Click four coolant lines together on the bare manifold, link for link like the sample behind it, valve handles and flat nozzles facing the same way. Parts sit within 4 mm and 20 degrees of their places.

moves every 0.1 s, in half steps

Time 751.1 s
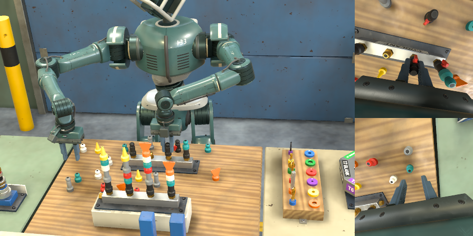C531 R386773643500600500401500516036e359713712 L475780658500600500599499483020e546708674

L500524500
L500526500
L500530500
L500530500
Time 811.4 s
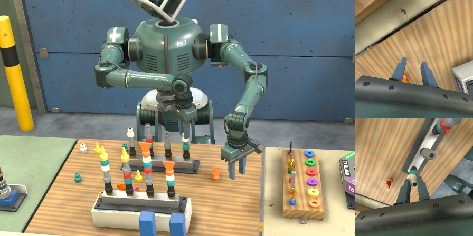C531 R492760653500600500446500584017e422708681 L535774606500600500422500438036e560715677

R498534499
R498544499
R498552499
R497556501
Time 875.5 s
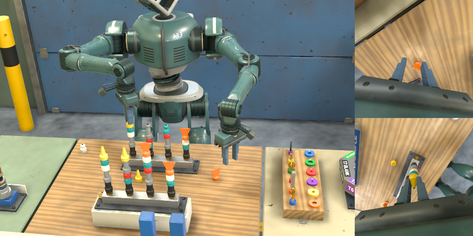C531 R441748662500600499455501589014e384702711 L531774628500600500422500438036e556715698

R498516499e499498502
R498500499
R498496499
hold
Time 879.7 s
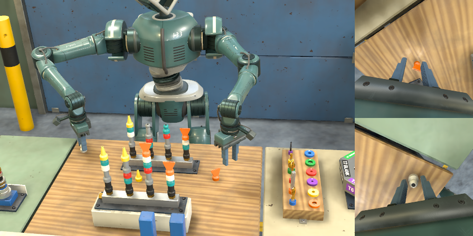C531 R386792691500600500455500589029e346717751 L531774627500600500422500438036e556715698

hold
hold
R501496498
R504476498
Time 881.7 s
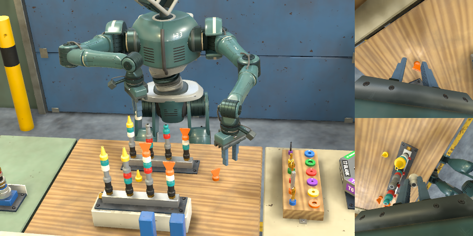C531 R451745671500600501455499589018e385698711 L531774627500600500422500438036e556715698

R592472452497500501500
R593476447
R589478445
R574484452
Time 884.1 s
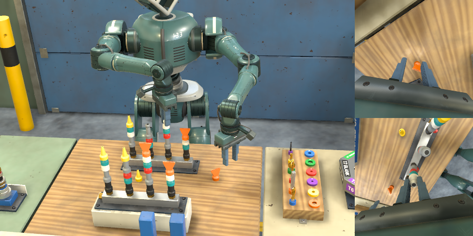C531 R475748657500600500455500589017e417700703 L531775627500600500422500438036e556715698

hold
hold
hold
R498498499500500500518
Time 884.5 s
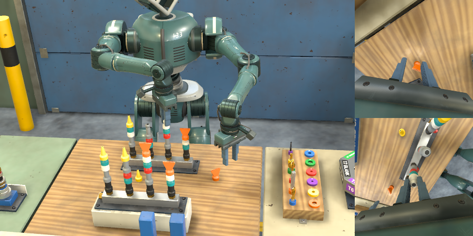C531 R475748656500600500455500589018e417700703 L531774627500600500422500438036e556715698

hold
hold
hold
R497500498
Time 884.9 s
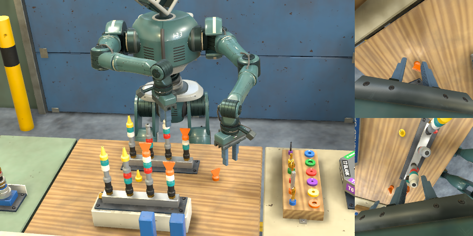C531 R475747656500600500455500589035e417700703 L531774627500600500422500438036e556715698

R478494485
R453492469
R426512448
R409540438
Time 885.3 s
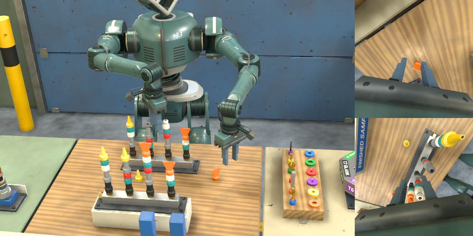C531 R463748649500600500455500589035e414700703 L531774627500600500422500438036e556715698

R409570438
R423592449
R441612462
R460620473
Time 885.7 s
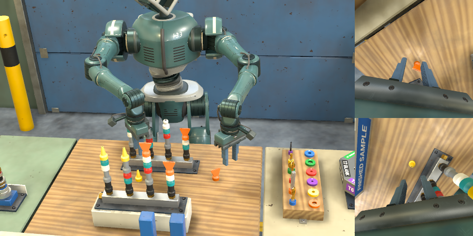C531 R448769639500600501455500589035e409710702 L531774627500600500422500438036e556715698

R478604485
R491578492
R498544499
R500516500
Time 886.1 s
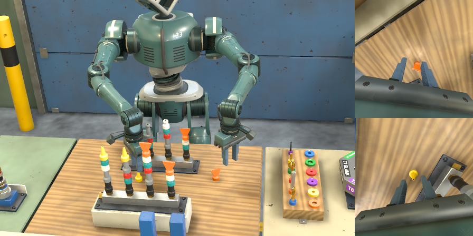C531 R446783637500600500455500589035e411719702 L531774627500600500422500438036e556715698

hold
hold
hold
Re504484498
Re506472497
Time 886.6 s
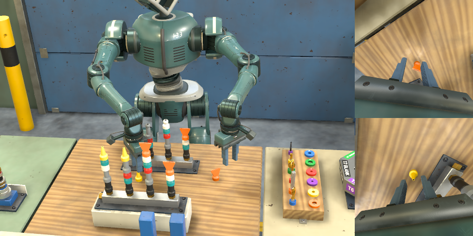C531 R446783637500600500455500589035e411718702 L531774627500600500422500438036e556715698

Re509466496
Re513470498
Re514472499
Re519466499
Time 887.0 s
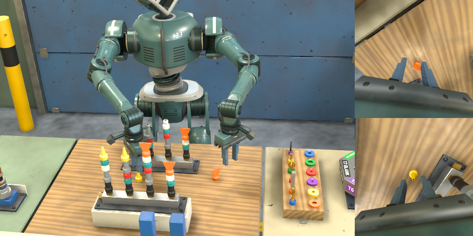C531 R446783637500600500455500589035e412713702 L531774627500600500422500438036e556715698

Re523458500
Re523466500
Re520476502
Re520478502
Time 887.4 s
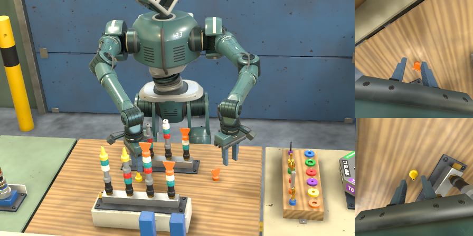C531 R446783637500600500455500589035e417706702 L531774627500600500422500438036e556715698

R500500500e520482502
Re513490501
hold
hold
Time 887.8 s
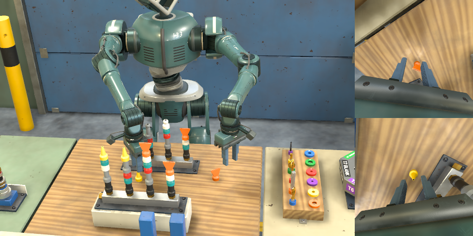C531 R447783637500600500455500589035e419703703 L531774627500600500422500438036e556715698

hold
R500526500
R500550500e495544497
R500550500e493548496
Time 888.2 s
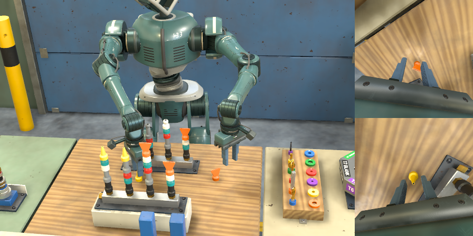C531 R447789637500600500455500589035e419708702 L531775627500600500422500438036e556715698

R498530499
R500512500
hold
R500502500
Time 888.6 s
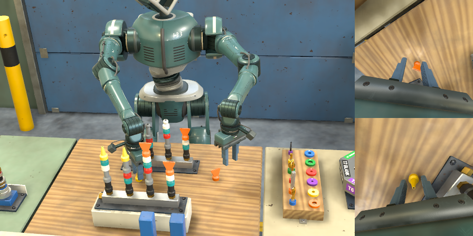C531 R446792637500600500455500589035e419712702 L531774627500600500422500438036e556715698

R500502500500500500477
hold
hold
hold
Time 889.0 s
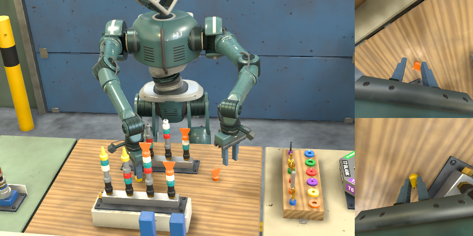C531 R446792637500600500455500589015e419712702 L531774627500600500422500438036e556715698

hold
hold
R500494500500500500497
R500472500e487490499
R501444503e478474499
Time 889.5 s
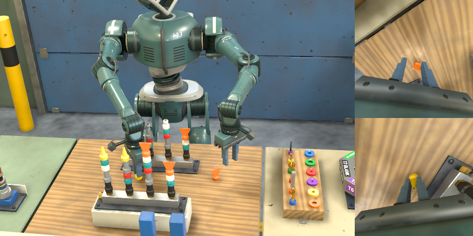C531 R447788637500600500455500589015e418711702 L531775627500600500422500438036e556715698

R501414505e467460502
R504392509e466448506
R507384516e473436510
R514386524
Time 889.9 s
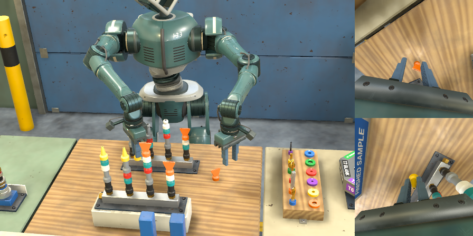C531 R448766640500600500455500589015e411700703 L531774627500600500422500438036e556715698

R519390534
R522394542
R528404555
R532416565
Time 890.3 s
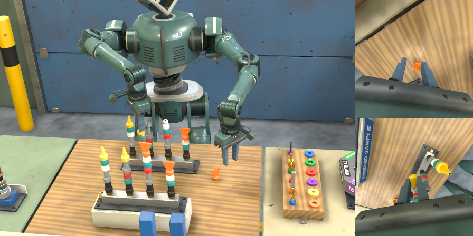C531 R453745650500600500455501589015e407685708 L531774627500600500422500438036e556715698

R532442565
R526468554e492460521
R516488532
hold
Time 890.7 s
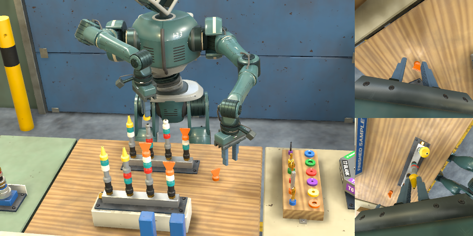C531 R458738659500600500455500589015e405677712 L531774627500600500422500438036e556715698

hold
hold
hold
R502518501500500500492
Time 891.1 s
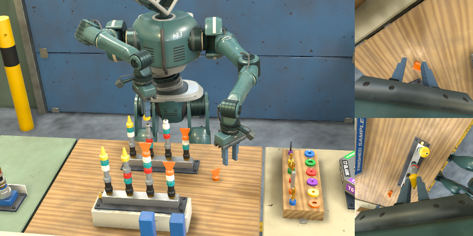C531 R458739659500600500455500589015e405677712 L531774627500600500422500438036e556715698

R502534501500500500492
R500540500500500500492
R498534499
R500528500
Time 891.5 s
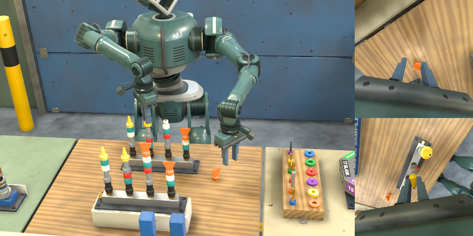C531 R458746659500600500455500589014e405680711 L531774627500600500422500438036e556715698

R500522500
R500520500
R500524500
R498530499502500501500
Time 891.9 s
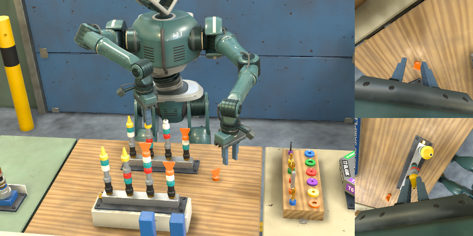C531 R458747659501600499455501589014e405680711 L531774628500600500422500438036e556715698

R497534501
R497534501
R498532499
R498516499
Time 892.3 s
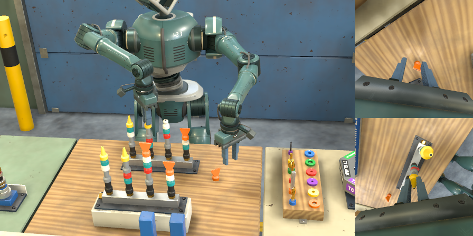C531 R458748659500600499455501589014e405681710 L531774628500600500422500438036e556715698

R498500499
R498496499
hold
hold
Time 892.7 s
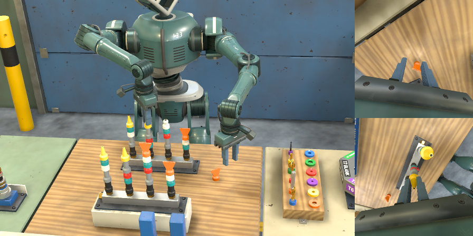C531 R458747659500600500455500589014e405681711 L531774627500600500422500438036e556715698

R500496500
R500500500
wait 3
R500500500500500500522
hold
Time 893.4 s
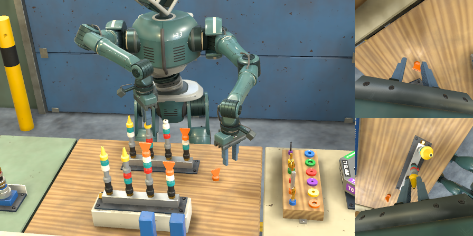C531 R458747659500600500455500589019e405681710 L531774627500600500422500438036e556715698

hold
hold
hold
hold
R500498500
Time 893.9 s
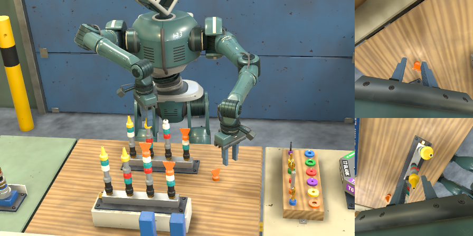C531 R458747659500600500455500589036e405681711 L531774627500600500422500438036e556715698

R500476500 L494502503500486500500
R499448502 L487502506500466500500
R485428514 L480504511500446500500
R464422535 L474506513500434500500
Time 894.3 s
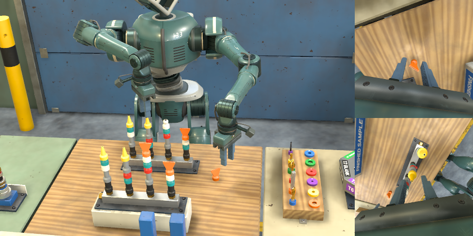C531 R456736661500600500455500589036e404677713 L528775629500600500442500418036e557715698

R440456556 L471510514500426500500
R425506570e411478546 L471512514500424500500
R423548573 L472516512502424501500
R431570568 L474518513502426501500
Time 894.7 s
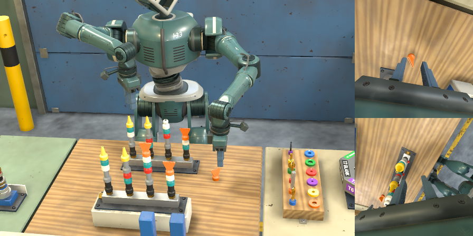C531 R441739676500600500455500589036e387672722 L522778632500600500492500400036e557716698

R437584561 L477522512500426500500
R446592554 L481524510500426500500
R455602546e458530513 L488524505499434502500
R465608537e467540502 L492522502499446502500
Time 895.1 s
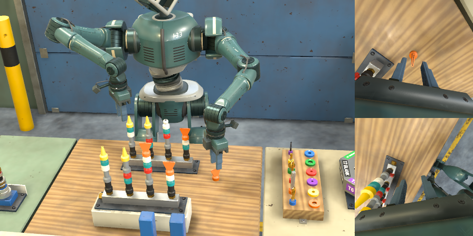C531 R431759686500600500455500589036e374678726 L518783633500600500540500409036e556718698

R477596524e474554489 L497516501500466500500
R488576514e486550485
R495546504
R499518502
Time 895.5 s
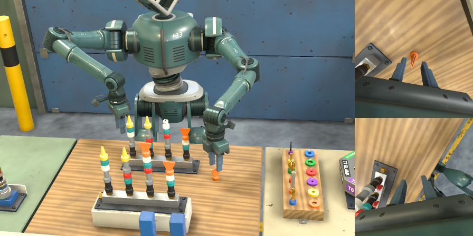C531 R428773689500600500455500589036e370687724 L518784633500600500550500413036e556719698

hold
hold
L500526500500504500500
R500500500 L499550502500508500500
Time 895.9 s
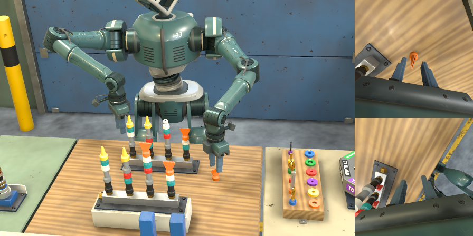C531 R428773689500600500455500589036e370687724 L518787634500600500548500412036e556720698

L499550502
L500530500500504500500
L500512500
hold
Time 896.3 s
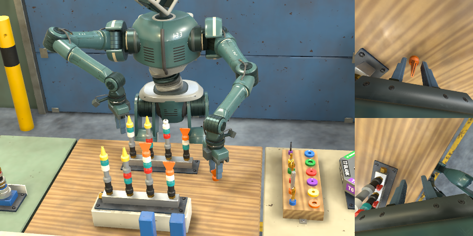C531 R428773689500600500455500589036e370687724 L518793634500600500545500411036e554723698

hold
L500500500500500500473
hold
hold
hold
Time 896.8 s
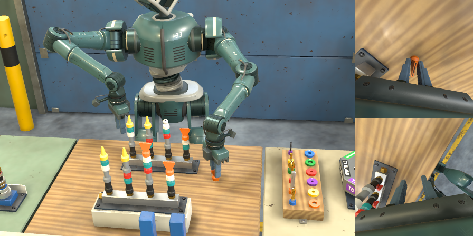C531 R428773689500600500455500589036e370687724 L518793634500600500545500411013e554723698

hold
hold
L499486502500502500500
L497464501500508500500
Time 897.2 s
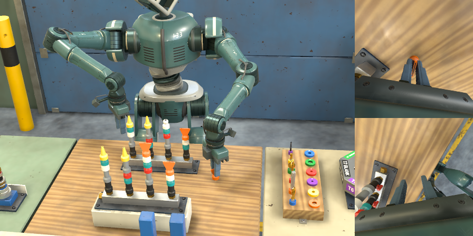C531 R428773688500600500455500589036e370687724 L518791634500600500544500410011e555723698

L494434503500514500500
L486410508500520500500
L473398515500524500500
L463398520500526500500
